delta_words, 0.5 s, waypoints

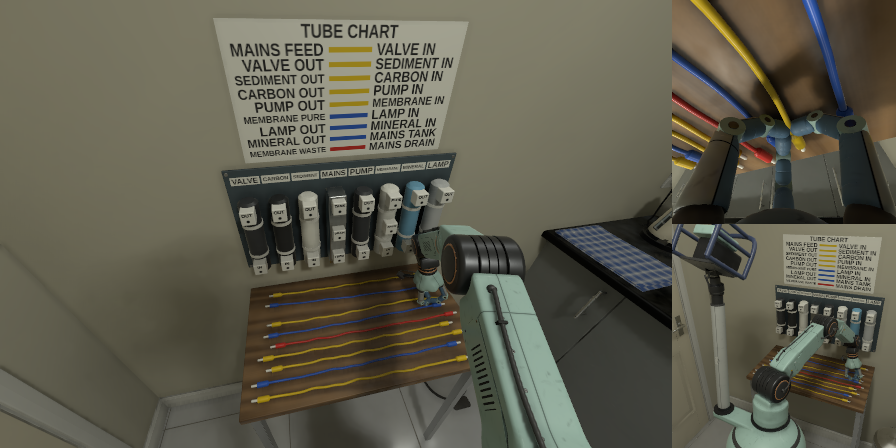R 331 746 558, 22 97 -11, 77 -10 63, 1, tips 0 -1 132, 11 10 131, -9 4 131. Base. Head -8 36. Camera 1547, 0 59 81, 100 0 0

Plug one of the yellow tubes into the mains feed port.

R left 20 up 29 near 6 tipaway 1 ccw 7 open 11t500518484i477483479m520489480 B500500500 E500500
